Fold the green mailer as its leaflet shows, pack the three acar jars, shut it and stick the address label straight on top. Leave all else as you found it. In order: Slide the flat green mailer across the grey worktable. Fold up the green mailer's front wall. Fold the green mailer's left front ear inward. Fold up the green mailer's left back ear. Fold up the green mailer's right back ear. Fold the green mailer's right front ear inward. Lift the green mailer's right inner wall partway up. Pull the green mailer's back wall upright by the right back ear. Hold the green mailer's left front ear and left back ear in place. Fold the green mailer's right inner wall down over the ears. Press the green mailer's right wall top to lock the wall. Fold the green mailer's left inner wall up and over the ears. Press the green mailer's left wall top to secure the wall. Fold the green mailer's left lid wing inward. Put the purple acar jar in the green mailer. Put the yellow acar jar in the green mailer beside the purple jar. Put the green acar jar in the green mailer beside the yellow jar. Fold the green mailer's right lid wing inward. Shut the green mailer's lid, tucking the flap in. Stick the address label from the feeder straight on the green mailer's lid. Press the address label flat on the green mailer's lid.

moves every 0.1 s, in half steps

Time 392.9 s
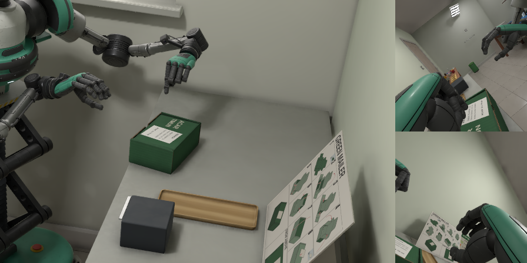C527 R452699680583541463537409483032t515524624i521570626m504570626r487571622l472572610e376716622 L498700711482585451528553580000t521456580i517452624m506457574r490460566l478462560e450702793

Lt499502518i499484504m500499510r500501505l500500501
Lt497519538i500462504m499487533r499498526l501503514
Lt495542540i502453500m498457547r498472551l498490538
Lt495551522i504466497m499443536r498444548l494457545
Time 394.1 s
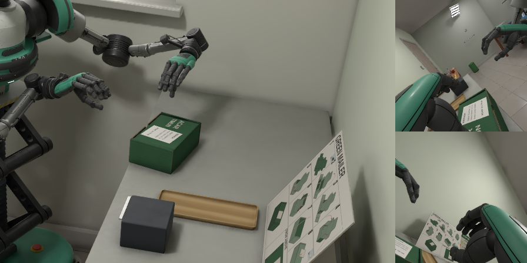C527 R452699680583541463537409483032t515524624i521570626m504570626r487571622l472572610e376716622 L498700711482585451528553580096t515512623i521395624m504394625r488393621l472396602e450702793

Ll499500500
Ll500499499
hold
Ll500498499
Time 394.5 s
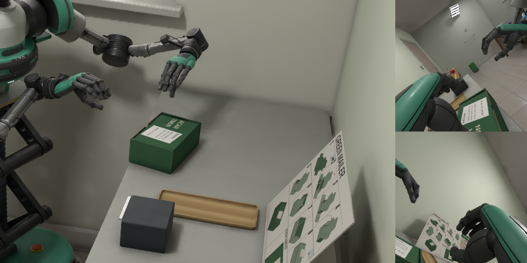C527 R452699680583541463537409483032t515524624i521570626m504570626r487571622l472572610e376716622 L498700711482585451528553580096t515512623i521395624m504394625r488393621l473398604e450702793

hold
hold
hold
hold
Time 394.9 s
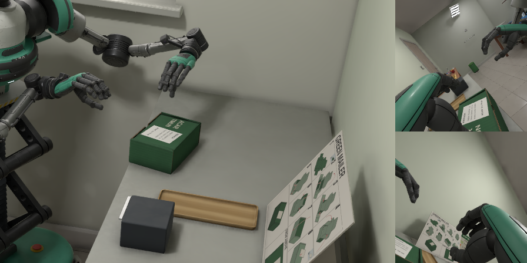C527 R452699680583541463537409483032t515524624i521570626m504570626r487571622l472572610e376716622 L498700711482585451528553580096t515512623i521395624m504394625r488393621l472396602e450702793

hold
hold
hold
hold
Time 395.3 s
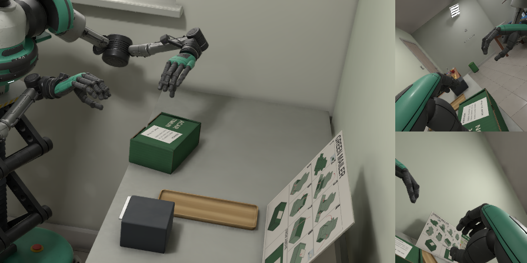C527 R452699680583541463537409483032t515524624i521570626m504570626r487571622l472572610e376716622 L498700711482585451528553580096t515512623i521395624m504394625r488393621l472396602e450702793

done
